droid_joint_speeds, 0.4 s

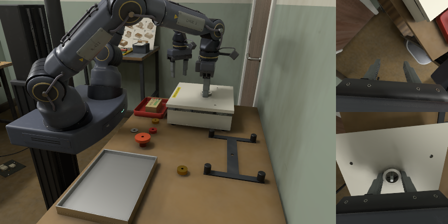R joints -23 55 15 65 -30 75 45, 529 49 949, 0 0 -100, -1 -100 0, 43. L joints 1 11 -6 114 -23 55 -39, 381 289 941, 0 0 -100, -72 -70 0, 56. Torso joints 480. Base. Camera 572 -795 1254, -20 88 -43, 97 22 1

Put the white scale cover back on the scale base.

[0.01, 0.03, -0.01, 0.05, -0.01, -0.08, 0.01, 0.70, 0.00, 0.00, 0.00, 0.00, 0.00, 0.00, 0.00, 0.49, 0.000, 0.000, 0.000, 0.000]
